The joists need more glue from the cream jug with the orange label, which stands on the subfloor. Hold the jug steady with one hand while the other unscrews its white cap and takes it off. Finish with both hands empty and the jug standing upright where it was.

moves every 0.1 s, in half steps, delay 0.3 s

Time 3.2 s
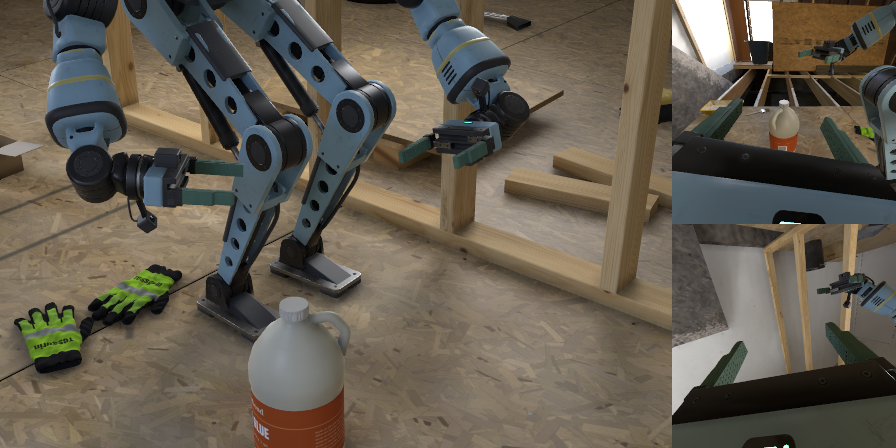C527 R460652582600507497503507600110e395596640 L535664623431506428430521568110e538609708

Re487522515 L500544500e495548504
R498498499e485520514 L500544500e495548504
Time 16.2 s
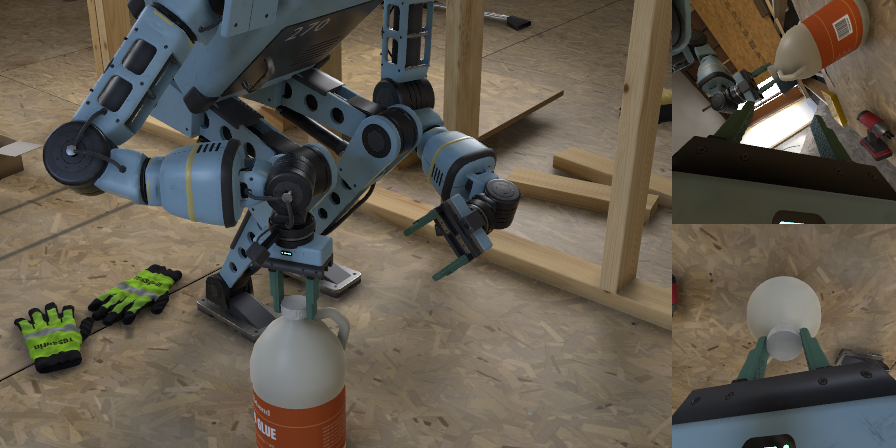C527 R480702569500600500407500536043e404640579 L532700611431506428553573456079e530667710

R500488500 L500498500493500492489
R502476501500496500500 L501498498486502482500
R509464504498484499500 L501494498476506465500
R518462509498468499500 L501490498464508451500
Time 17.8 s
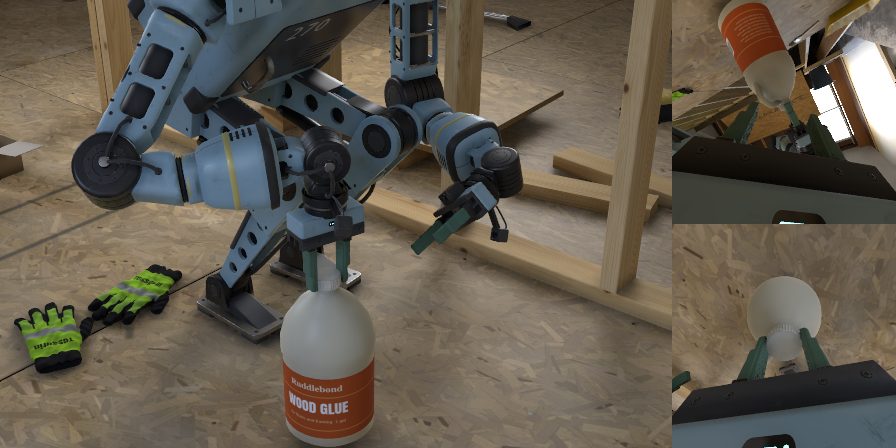C527 R494694578500600500421500439043e419641567 L534693609434530431531427439068e537667716

R529492519500444500500 L500498500491504488500
R529492519498444499500
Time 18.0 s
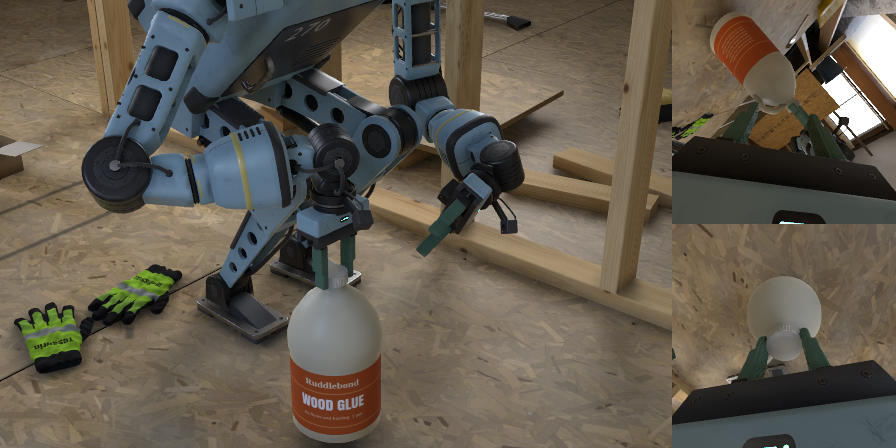C527 R497694580500600500436500423043e422642566 L534692609435533432511415448068e539667717

R527494520498442499500e536500485 L502500501500500500500
R527494520500442500500e537498483
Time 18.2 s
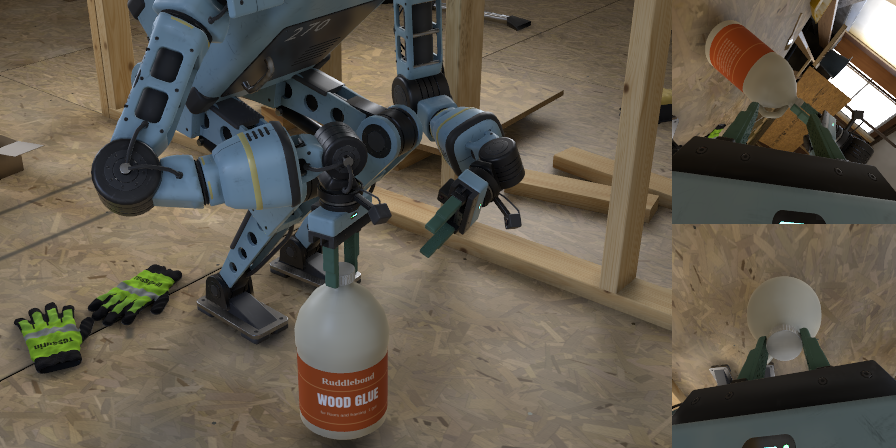C527 R500694583500600500454500411043e426643565 L534692609435534432503412453068e540667717

R526494519500444500500
R526494519500444500500
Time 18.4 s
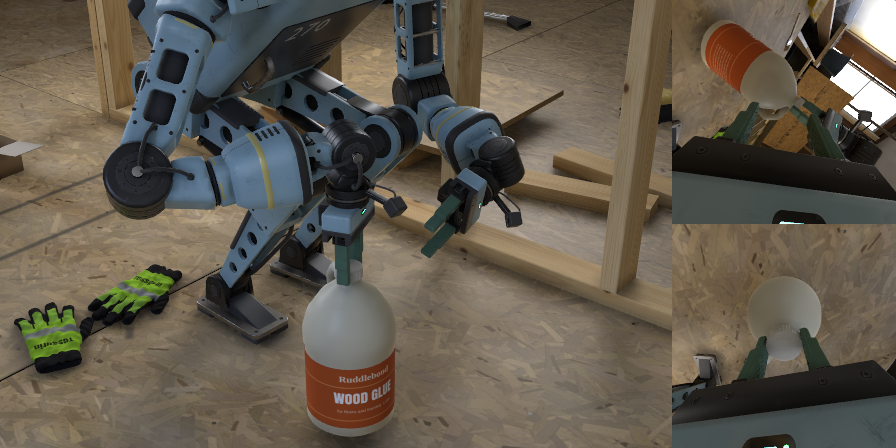C527 R503694585500600499474500403043e430643563 L534692609435534432503412453068e540667717

R529496519500444500500
R529496519500444500500
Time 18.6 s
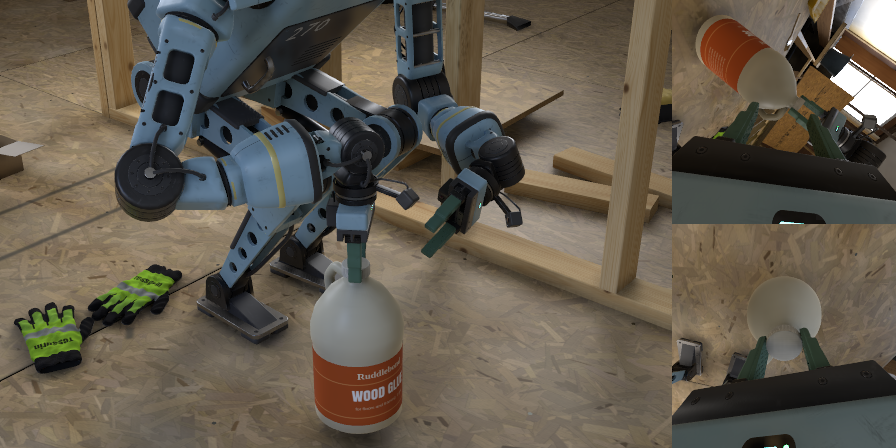C527 R506694587501600499496499400043e434643562 L534692609435534432503412453068e540667717

R526500519500446500500
R523504517500452500500
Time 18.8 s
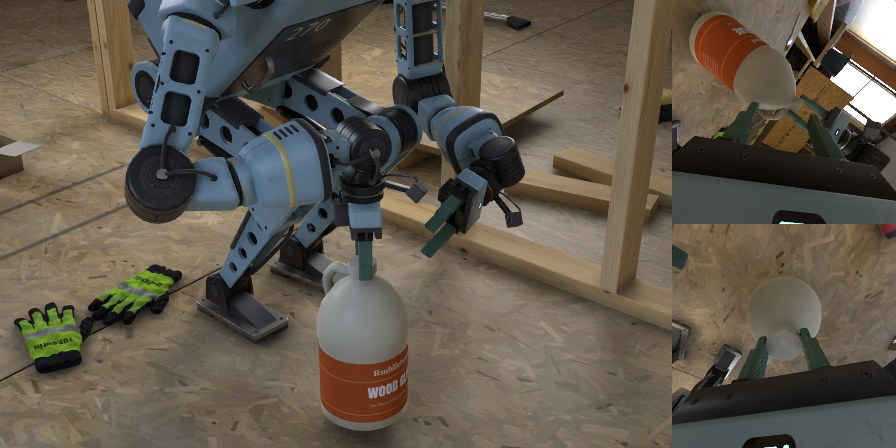C527 R509695589501600500517499401043e438643561 L534692609435534432503412453068e540667717

R513516510500470500500
R505524504500488500500
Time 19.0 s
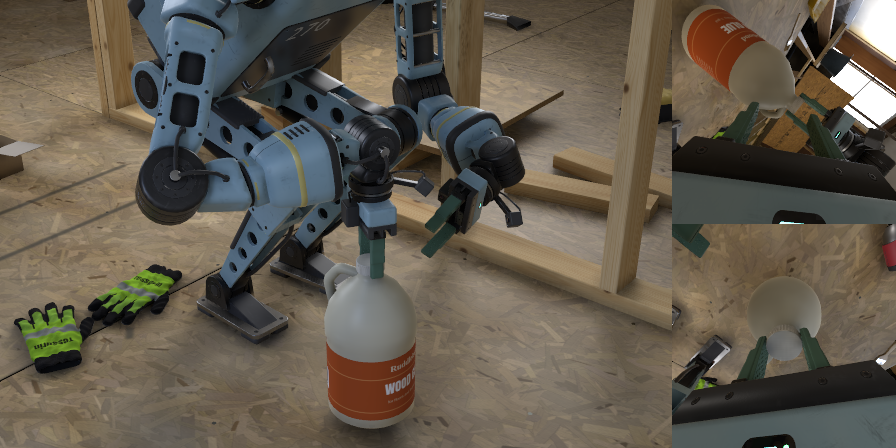C527 R512695591501600500538499407043e442644561 L534692609435534432503412453068e540667717

R500522500
R502514501
